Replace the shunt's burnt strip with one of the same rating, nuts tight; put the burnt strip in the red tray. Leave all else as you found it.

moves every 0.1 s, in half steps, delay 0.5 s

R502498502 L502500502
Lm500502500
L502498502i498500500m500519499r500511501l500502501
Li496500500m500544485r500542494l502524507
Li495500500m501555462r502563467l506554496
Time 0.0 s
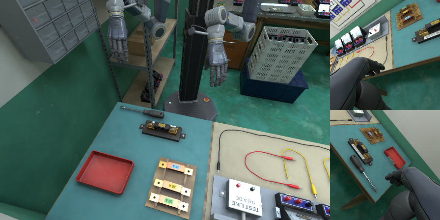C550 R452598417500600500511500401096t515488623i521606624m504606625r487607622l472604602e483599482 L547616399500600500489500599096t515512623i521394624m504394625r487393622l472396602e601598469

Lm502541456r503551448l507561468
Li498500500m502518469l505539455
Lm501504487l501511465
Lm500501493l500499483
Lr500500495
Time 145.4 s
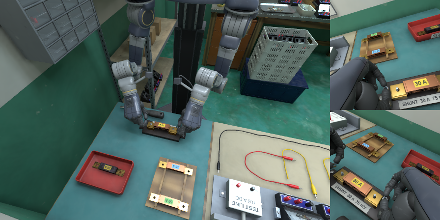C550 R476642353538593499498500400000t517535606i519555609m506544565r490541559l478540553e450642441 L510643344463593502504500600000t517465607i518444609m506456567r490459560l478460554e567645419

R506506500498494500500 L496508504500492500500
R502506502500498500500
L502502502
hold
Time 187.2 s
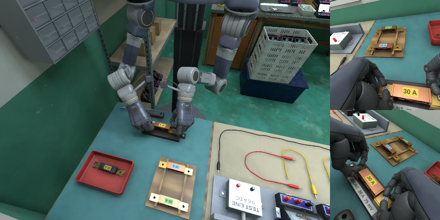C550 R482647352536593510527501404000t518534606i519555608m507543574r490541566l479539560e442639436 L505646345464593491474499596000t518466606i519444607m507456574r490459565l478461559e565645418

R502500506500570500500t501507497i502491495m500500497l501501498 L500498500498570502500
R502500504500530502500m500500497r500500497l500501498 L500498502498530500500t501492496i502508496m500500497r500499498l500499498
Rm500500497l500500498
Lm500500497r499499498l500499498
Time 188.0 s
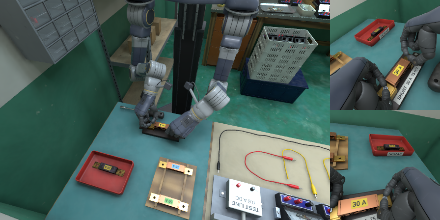C550 R481646351525593472424500435000t518535606i519556608m507543566r491540559l479540553e457644440 L505646345476593528576500566000t518465607i519445608m507456567r491459559l479460554e563642405

R502500500500408500500t500496501i500503500 L504502506500408498500t501504501i500497500r500500501
R500498498498400500500t500497500i500502500 L504502506500402500500t500502500i500497499
R500498496498398498500t500499500 L502500504498400500500t500501500
R498498496498408498500i500502500m500500501 L502498502498408500500i500499500
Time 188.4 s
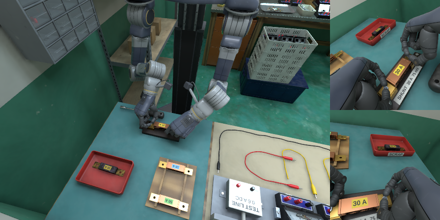C550 R481646352526593474429500430000t518535606i519556608m507544564r490541557l479540552e457644442 L505646345474593527571500570000t518465606i520445608m507456564r490459557l478459552e564643406

R498496498498446500500m500499505r500500502l501499502 L500496502498444500500i500498500m500500503r500500502l501501502
Li499498500m500500506r500500504l501502503
R504498502500498500500i499501499m500500505r500500504l500499504 L502498502500498500500i499499500
Rr500500502l500500503 Lr499500503l500500502
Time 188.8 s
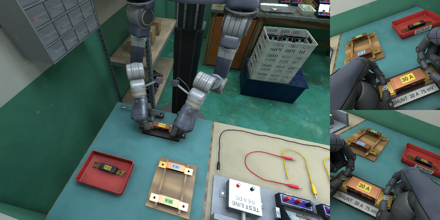C550 R482647352536593496486501401004t518532606i519559608m507544565r490541559l479540553e452643443 L505647346463593506514499599004t518468607i519441608m507456566r491459558l478459553e567645419

Rr500500502l500500502 Ll500500502
Rt499505500i500495500m499500503r499500504l500500503 Lt500495500i500505500m499500503r500501504l500500503
Ll500500503
R500498502500502500500 L500500500500502500500i500505500
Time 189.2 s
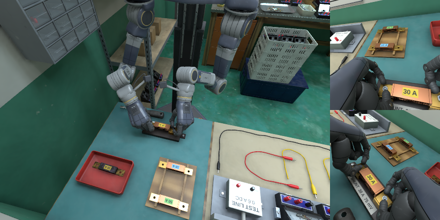C550 R481647352535593511529500404004t518533606i519561608m507543569r491540560l479539555e443639436 L505646345464593489471500596004t518467606i519439608m507456569r491459560l479461555e565645418

Rt500498500i501495500r500500501 L502500500500504500500t500502500i501505500
R500500500500502500500i500495500m500501501 Li500503500
R502502500500502500500t500499499i500498499m500501500 L502502500500502500500t500499498i500503498m500500499r500500499l500500499
R502500502500512500500t501504498i501496497m500501498r500500497l501500498 L500500502500512500500t501495497i501504497m500500497r500500497l501500497
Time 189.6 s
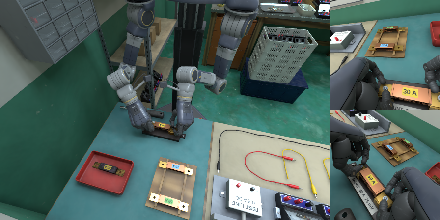C550 R482646352536593511529500404004t518533606i518561608m506543572r490540564l479539558e443639436 L505646345464593489471500596003t518467606i518440608m507456572r490459564l479461558e565645418

R500500506500546500500t501507496i501494495m500500497 L500500502500546500500t500496498i500502498
R500500506500580500500m500500497r500500497l501500497 L500500500500580500500t500496499i501503499m500500497r500500497l501499497
R502500506500596500500t501508497i502492496m500500497r500500497l501500497 L500500498500596500500m500500497r500500497l500500497
R502500506500600500500m500500497 L498500498500598500500t500496498i501505498m500500497
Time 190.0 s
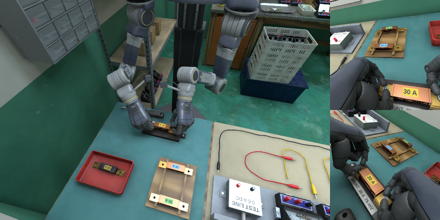C550 R482646352536593511528500404000t517534606i519556609m506543574r490540566l478539560e443639436 L505646345464593490472500596000t518466607i519445609m506457574r490460566l479461560e565645418

R502500506500598500500m500500497r500500497l501500498e514500491 L498500500500598500500t500495498m500500497r500500497l500500498
R504500504500590500500m500500497r500500497l500500498 L498500500500590502500t500494497i501506496m500500497r500500497l501499498
R502498502498554502500 L500498500500554502500t500493497i501507496m500500497l501499498
R502498502m500500497r500501497l500500498 L500498502498518502500i501508496m500500497r499499498l500499498
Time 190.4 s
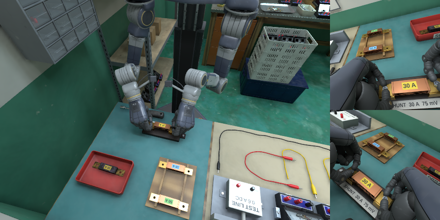C550 R481647352537593499495500400000t518535605i519556608m506544571r490540563l479539558e450642442 L505647345463593503505499600000t518465606i519444608m506456571r490460563l479461557e567645419

R502498502500502500500 L500498502498502500500t500492496m500500497
Rm500500497l500501498 Lm500499498r499499498
Li502508495r500499499l500499499
Rm500501498r500501499l500501499 Lm500499499
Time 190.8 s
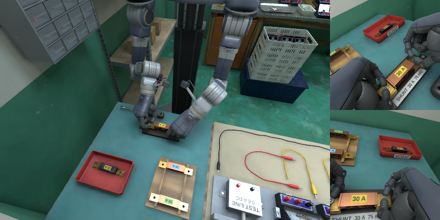C550 R481646352527593474430501429000t518536606i520556608m506544567r490540560l479539555e456644442 L505647345474593527570499571000t518465606i519444608m506456567r491460559l479460554e564643407

Rt501507497 Lr500499499
R502500502502482500500t501503499i500496498m500501500 L502500504500482500500t500496498i500504498
R502500500502454500500t500499500i500501500m500499501r500499501 L504500504500454500500t500501500i499500500r500501500l500501500
R500502500500428500500t500498500i500502500 L504500506500428500500t500502500i499498500m500500501
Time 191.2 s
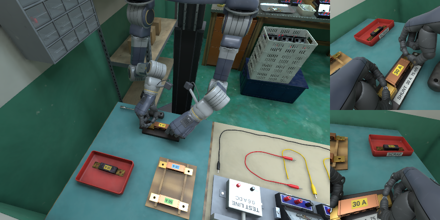C550 R481646352525593471425500434000t518536606i520556609m506544564r490541557l479539552e456643440 L505646345476593528576500566000t518465607i519445608m506456564r490459557l479459552e563642405

R500502498500410500500t500496501i500503500 L504502506500410500500t500504500i499497500
R500500498498402500500t500496500i500503500 L504500506500402500500i499497500
R500498496498400500500t500499500e429476463 L502500504500400500500t501501501i500498500
R498498496498406500500i499503500m500500504r500500503l501498502 L500498502500406500500
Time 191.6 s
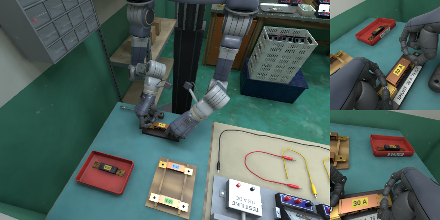C550 R481646352526593474428500430000t518536606i520556609m506545562r490542557l478540551e456643441 L505646345474593527572500570000t517465606i519445608m506455563r490458556l478458551e564642406

R498498498500442498500m500500506r500500504l501498503 L500496502498440500500t500499500i500498499m500501504r500500503l501501503
R500496502500480498500 Lm500500506r500501504
Ri499501500r500500502 L502498502500496500500m500500506
Rl500500501 Lm500501504l500500502
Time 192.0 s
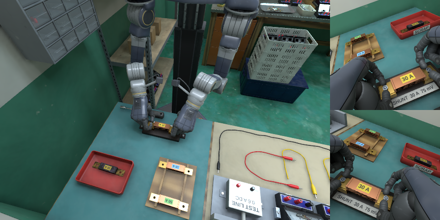C550 R482647352537593495484501401004t518532607i520559608m506544564r490540558l478540552e452643444 L505647345463593507516499599005t517468606i518441609m506455564r490459557l478459551e567645419

Lm500501503r500500502
Rt500504500i500495499m500500505r500500504l500501505 Lt500496500i500504500m500500504r500499506l500501505
R502502500t500505500 L502502502500502500500t500495500i500505500m500500503
Rt500504500i500495500 L502502502500504500500
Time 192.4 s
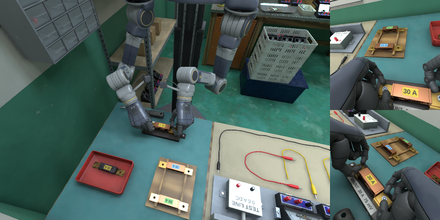C550 R481646352536593511529500404005t518533606i519562608m506544569r490540561l479538554e442638436 L505646345464593489471500596005t517467607i518439608m506456567r490460559l479460553e565645418

R502500500500502502500t500497500i501495500 Lt500502500i501505500m500500501
Rt500497500i501495500 L502500500500502500500i500503500
R502500500500502500500t500499499i500499499 Lt500500498i500502498r500500499
R500500504500510500500t500504498i500497497m500500498r499500499l500500498 L500500502500510500500t500497498i500503498m500500498r500500497l501499498
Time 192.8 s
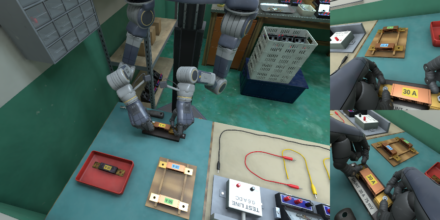C550 R482646352536593511529500404004t518534606i518561608m506544570r491540563l479538556e442638437 L505646345464593489470500596004t517467606i518439608m506457572r490460563l478461556e565645418

R500500506500542500500m500500497r500500497 L500500502500544500500t501496498i501503498m500500497
R500500506500578500500t501506498i501494497m500500497l501500497 L500500500502578500500i501504499m500500497r500500497l501500497
R502500506500594500500m500500497r500500497 L500500498500594500500t500495499i501505498m500500497r500500497l500500498
R502500506500598500500i501493497m500500497r500500497l501501498 L498500498498598500500t500495498i501506497m500500497l500500498
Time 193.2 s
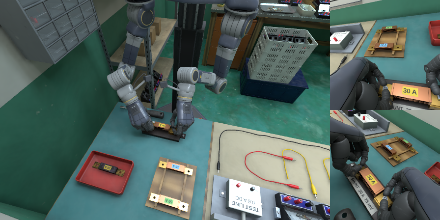C550 R482646352536593510528500404001t518534607i519556608m506544574r491540566l479539560e442638436 L505646345464593490472500596000t518466607i519444608m506457574r490459566l478461559e565645418

R502500506500600500500t500506497i501492496m500500497l500500498 L498500500498600500500t500494498m500500497r500500497l500500498
R504500506500592500500i502492495m500500497r500500497l500500498 L498498500500592502500t500493497i501507496m500500497r500500497l500499498
R504498504500558500500t500506497m500500497l500500498 L500498500500558502500
Rm500500497r500501497l500501498 Li501508496m500500497r500499498l501499498
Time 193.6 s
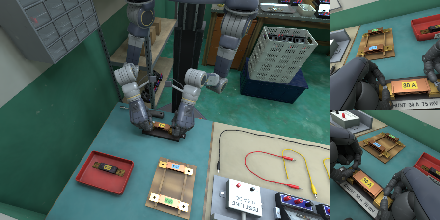C550 R481647352537593499497500400000t518535606i519556608m506544572r490540563l479539557e449642442 L505647345463593503504499600000t518465606i519444608m506457571r490459563l479461557e567645419

Rm500500497l500501498
Rm500500497l500501498 Li501507497m500500497r499499498l500499498
R502500502500494502500t500505498i500494497m500500499 L502500502500496500500t500496498i501504498
R502500502500470500500t500502499i500498499m500500501l500500501e495502518 L502500504500472500500t500499499i500502499m500500501r500501500l500500501
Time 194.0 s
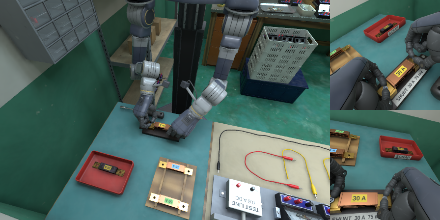C550 R481647351527593474431500428000t518535606i518556608m506544568r490540560l479540555e457644443 L505647345474593527570499572000t518465606i519444608m506457568r490460560l479460554e564643407

R502500500502442500500t500499500i500501500m500500502r500500501 L504500504500442498500t500501500i500499500r501501501
R500502500500420500500t500497500i500502500 L504500506500418498500t500503500i499498500
R500500498498406500500t500496501i500503500 L504502506500404500500t500504501i499497500
R500498498498400500500t500497500 L502500506500400500500t500502500
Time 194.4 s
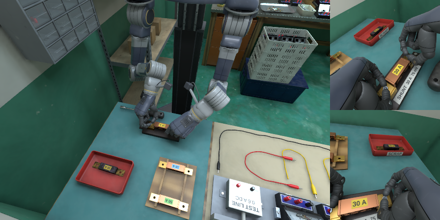C550 R481646352525593472425501434000t518535606i520556608m506544564r491541558l479541552e456643440 L505646345476593529576500565000t518465607i519444608m506456565r490459558l479459552e563642405

R500498496500398500500t500500499 L500498504498400500500
R498498496500418498500t500501500i500502500m500500503r500500502l501499502 L500498502498418500500
R498496498498460498500i499502500m500500505r500500503l501498503 L500498502498458500500i500498500m500500504r500500502l500500502
Rm500500506r500500504 Lm500500506r499499504
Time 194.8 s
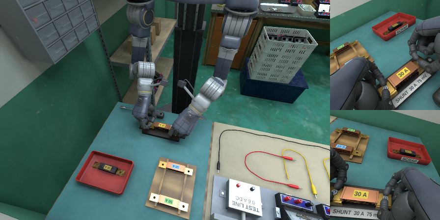C550 R481647352533593485456501410001t518535606i519557608m506544565r491541558l478541553e455644445 L505647345468593518545499589001t518466606i518443608m506457565r491459558l479459553e565644414

Rm500500505r499500503l500499502 Lm500500506r499499504
R502498502500500500500l500500502 L502498502500500500500m500500502r499500503l500500502
Rm500500501r500500502 Lm500500502r500500502
Lm500500502r500500502l500500502
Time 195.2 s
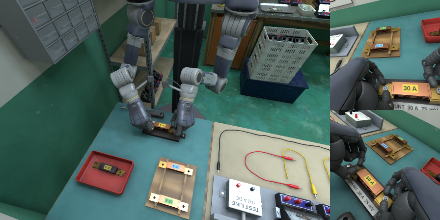C550 R482647352536593510525501403004t518533606i519560608m506544566r491541559l479540554e443639437 L505647345464593492476499597004t518468606i518441608m506456565r491459558l479459553e565645418

R500500502t500505500i500495500m500500502r500499503l500500502 Lt500495500i501506499m500500503r500501503l501502503
L500498502500502500500
R502500502500502502500i501494500m500500501
R502500500500504500500t500497500i501494500 L500500500500502502500t500503500i500505500
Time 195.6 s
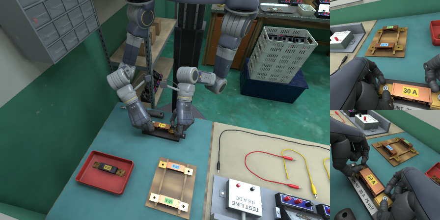C550 R482646352536593511529500404005t518533606i518561608m506544573r490541563l479539557e442639436 L505646345464593489471500596005t518468606i518439608m506457572r490459562l478459556e565645418

Rt500498499i500499499 Lt500500499i500502499m500500499
R502502502500502500500t501502498i501497497m500500499r500501499l500500499 L502500500500502500500t501497497i501504497m500500497r500500498l500499498
R500500504500520502500t501505497i501497497m500500497r500500497l501501498 L500500502500522498500t501493496i501506496r500500497l501500497
R500500506500558500500t500504498l501500497 L500500500500560500500m500500497l501500497
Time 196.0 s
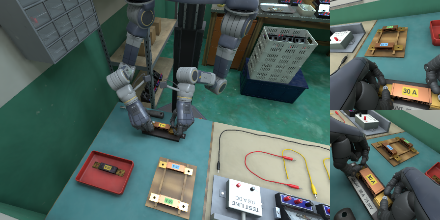C550 R482646352536593511529500404000t517535607i518558608m506543574r490540566l479539559e442639436 L505647345464593490472500596000t518465606i519443608m506457574r490460566l479461559e565645418

R502500506500586500500t500504499i500495498m500500497r500500497l501500497 L500500500500586500500t500492497i501507497m500500497r500500497l501500497
R502500506502596500500t500505499m500500497r500500497l500500498 L500500500500596500500m500500497r500500497
R502500506502600500500t501505498i501494497m500500497r500500497l500501498e534508511 L498500498500600500500m500500497l500500498
R502502506500600502500t501506497i502493496m500500497r500500497l500501498 L498500498500600500500m500500497r500500497l500500498
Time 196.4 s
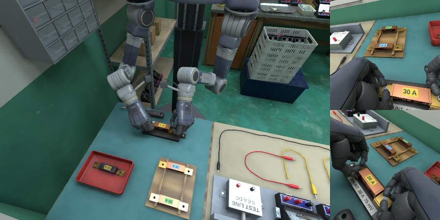C550 R482647352536593510527500404000t518534606i519556608m506544574r490540566l478539559e442639437 L505647345464593490473499596000t518466606i519445607m506457573r490460566l479461559e565645418

R502500504498580502500i502492496m500500497l500501498 L500500500498580502500
R502498502498540500500t500507497i501492495m500500497r500501498l500501498 L500500500498540502500m500500497r500499497l500499498
R502498502500512500500m500500497r500501498l500501498
Rr500501498l500501498 L502500502
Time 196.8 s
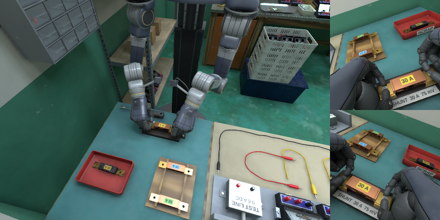C550 R481647352536593490471501404000t518535606i518556608m506544570r490540562l479539556e454644445 L505647345465593512529499596000t518465606i519444608m507457569r490460562l479461555e566645417

Rm500501498r500501498 Lm500499498r500499499l500499499
R500500502500486500500t501504498i501495497m500500499r500500499 L502500502502488498500t500496498i501504498m500499499
R500502502502458500500t500501500i500499500m500500501r500500501l500500501 L504500504502460498500t500499500i500501500m500500501r500500501l500500501
R500502500502432500500t500499500i500501500 L504500504500432500500t500502500i500499500r500501501l500501501
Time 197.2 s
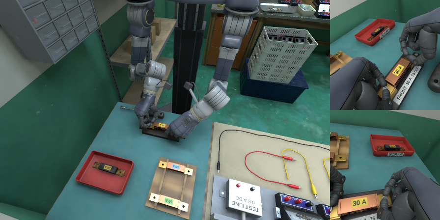C550 R481647352525593472425500434000t518535606i520556608m506544566r490540559l478541553e456643441 L505646345475593528575500566000t518465607i519445608m507457566r490460559l479461553e564642405

R502500500500412500500t499497501i500503500e483500517 L504502506500412500500t500504501i499497500
R502500498498402500500t499496500i500504500 L504502506500402500500t500504500i499497499
R500500496498400500500t500498500i500502500 L502500506500400500500t500502500i500498500
R500498496498402498500 L500498504500402500500t500500499i500499500
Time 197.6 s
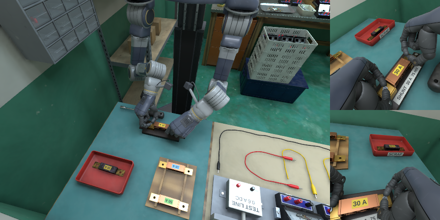C550 R481647351526593473427500432000t518535606i519556608m507544564r490541557l478542551e456643441 L505646345475593528573499568000t518465607i519444608m507456563r490459557l478459552e564642406

R500496498498432498500t500501500i500502500m500499504r500499503l501498503 L500496502498432500500t500499500i500498500m500500504r500500502l501500502
Ri500501500m500500506r500498503l500499503 Lm500500506l500500503
R502498502500496500500m500500506r500498503l500500503 Lm500500506r500499505
Rm500500504r500500502l500499504 L502500502500500500500m500500504r500500504
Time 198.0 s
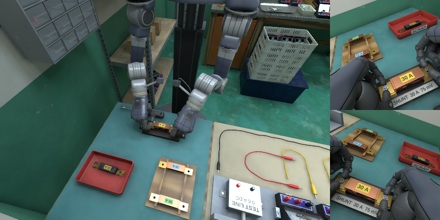C550 R482647352536593494480501402004t518533607i519559608m506544565r490541558l478542553e452643444 L505647345463593508520499598004t517468607i518442608m507456565r490460558l478460553e567645418

R502498502500500500500r500500502l501499503 Lm500500503r500500504l500500502
Ri499500499
Rt500505500i500494500m500500502r500501503l501500502 Lt500495500i500505500m500500502r499500502l501501504
Ri500495500
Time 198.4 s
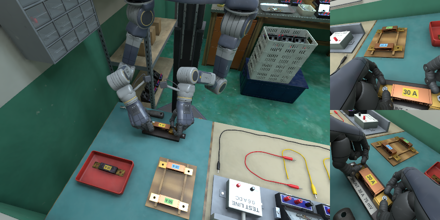C550 R481647352536593511529500404005t518533606i519561608m507543569r490540561l478540555e442638437 L505646345464593489471500596004t517468607i518439608m507457568r491460560l479460554e565645418

R502500500500502500500i501495500 L502498502500502498500i500505500r500500501
Rt500497500i501497500 L502500502t500502500i501505500
R502500500500502500500t500500498i501497498l500500499 L502500500500502500500t500502499i500501499
Rt500502497i500496497m500500498r500500498l500500498 Lt501498497i501504497m500500499r500500499l500500499
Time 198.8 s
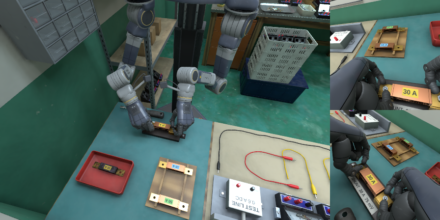C550 R482647352536593511529500404004t518533606i518561608m507543572r490539563l479539558e442638437 L505647345464593489471500596004t517467607i518439608m507457573r491460564l478460557e565645418

R502500504500520500500t500504498m500500497r500500497l500500497 L500500502500520500500m500500497r500500497l500500497
R500500506500558500500i500496498m500500497 L500500502500558500500
R500500506500588502500t501505498i501495498m500500497r500500497l500500498 L500500500500588500500t500496498i501504498m500500497r500500497l501500497
R500500506500598502500m500500497l500500498 L498500498500598500500t500495498i501506498m500500497r500500497l501499498
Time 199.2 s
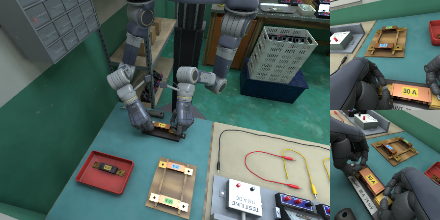C550 R482647352536593511528500404000t518535607i519557609m507543574r490540565l479539560e442638437 L505646345464593490472500596000t517465607i518444609m507457574r490460566l479461560e565645418

R502500506500598500500t501506498i501494497m500500497r500500497l500500498e536510511 L498500498500598500500m500500497l501499498
R502502506500598500500i501493496m500500497l500501498 L498500500500598502500t500494498i501507497m500500497r500500497l500499498
R502500504500580500500t501507497i502492496m500500497r499501498l501501498 L498498500500580502500t500493497i501508496m500500497l500500498
R502500504500542500500m500500497r499501498l501501498 L500498502498542500500t500492497m500500497r500499497l500500498
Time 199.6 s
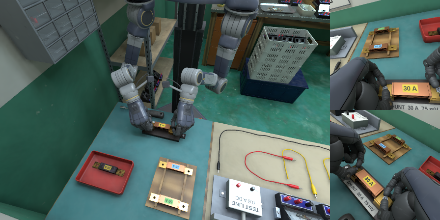C550 R482647352538593503508500400000t517535606i519556608m507543571r491540563l479540557e447641441 L505647345463593498493499600000t518465606i519444607m507457572r490460563l479461557e566645419

Rm500500497r500501498l500501498 L502498502498512500500
Rm500501498r500501498l500500498 Lt500493497m500499497l500499498
Rt500506497i500493496m500501498r500501498l500501498 Lt500494497i501507496r499499498
R502500500500486500500t500503499i500496498m500501500r500500499l500500499 L502500504500486500500t500497498i501504498m500500499r500499499
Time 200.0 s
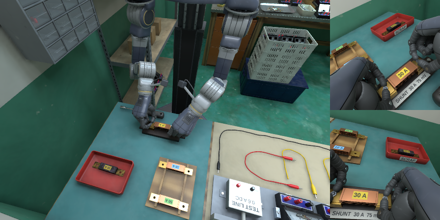C550 R481647352529593477438500421000t518535606i518556608m507543568r491540560l479540555e456644444 L505647345471593524562499578000t518465606i519444608m507457568r490460560l479460555e564643409

R502500500500460500500t500501500i500499500m500499501r500499501l500500501 L502500504500458500500t500499500i500501500m500501502r500500501l500501501
R502500500500432500500t500499500i500501500 L504502506500432500500t500502500i500499500l500501501
R502500500500412500500t500497500i500503500r500500501 L504502506500414500500t501503501i500497500
R500500498500402500500t500496501i500503500e456488492 L504502506500402500500t500505500i499496499
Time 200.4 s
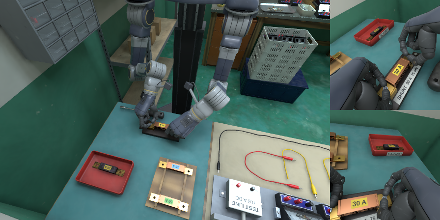C550 R481647352525593472425500434000t518536606i520556608m507544564r490541558l479541552e455643440 L505646345476593528576500565000t518465607i519445608m507456565r491459558l479460552e563642405

R500500496498398500500t500498500 L502500504500398500500t500501500
R500498496498400500500i500502500r500500501 L500498504500402500500
R498496498498434498500i499502500m500500505r500500503l501498503 L500496502498432500500i500498500m500500503r500500502l501500502
R500496500498474498500m500500506r500500504 Li500499500m500500505l501501504
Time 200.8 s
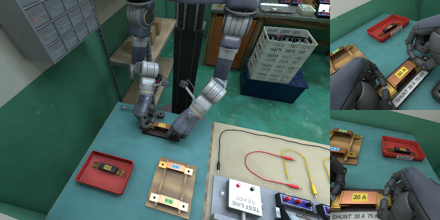C550 R481647352532593481446501416000t518536606i520557609m507543565r490541558l478541552e456644445 L505646345469593520554500584000t517465607i518444609m507457565r490459558l478460552e565644412

Ri499501499 L502498502500496500500m500500505l500500503
Rr500500502l500500501 Lr500500502l500500502
Rl500500501 Ll500500502
R500498500 Lr500500502
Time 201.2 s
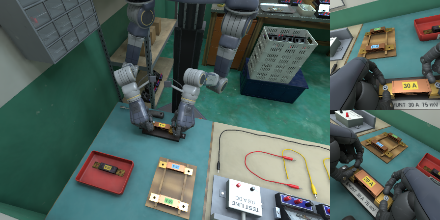C550 R482647352536593508518501402004t518533606i520560609m507543565r490541558l478541553e443639439 L505647345463593494482499598004t518468607i518440608m507457566r490459558l478460552e566645419

Rt499505500i500496500m499500504r500499504l500500504 Lt500495500i501505500m499500503r500501505l500500503
hold
R502500502500502500500i500495500 L500500502500502500500i500505500
R502500500500504500500t500498500i500495500 Lt500502500i500505500
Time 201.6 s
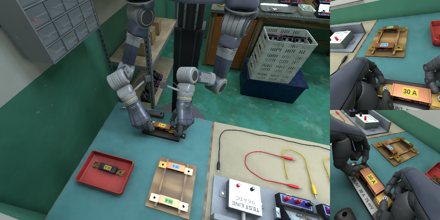C550 R482647352536593511530500404005t518533606i519561608m507543570r490541562l479539556e441638437 L505646345464593489471500596004t517467607i518439608m507457571r490459561l478461556e565645418

Ri500495500 L502500500500502500500t500502499i500501499
R500500500500502502500t500500499i500499499m500501500l500500499 Lt501499497i501504497m500499499r499500499l501500499
R500500504500518500500t501505497i501497497m500500498r500501498l500500498 L502500502500518500500m500500497r500500497l501500498
R500500506500556500500t501507497i501496497m500500497r500500497l501500497 L500500502500556500500t501496498i501504498r500500497l501500497
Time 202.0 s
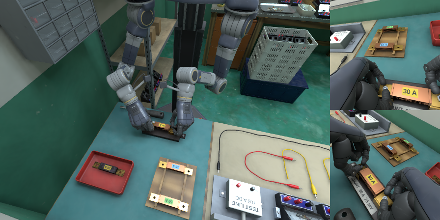C550 R482647352536593511529500404001t517535606i518559608m506543573r491540565l479539559e441638437 L505647345464593489471500596000t517465607i519442608m506457573r491460565l478461559e565645418

R502500506502588500500i501495497m500500497 L500500500500588500500m500500497r500500497
R502500506502598500500m500500497r499500497l501501497 L500500498500600500500t500496499i501506498m500500497r500500497l500500498
R504500506500600500500t500506497i501494496m500500497r499500497 L498500498500602500500t500495498m500500497r500500497l500500498
R504502506500602502500t500507497i501492496m500500497r500500497l500500498e511500476 L498500500500602500500t500494498i501507497m500500497r500500497l500500498
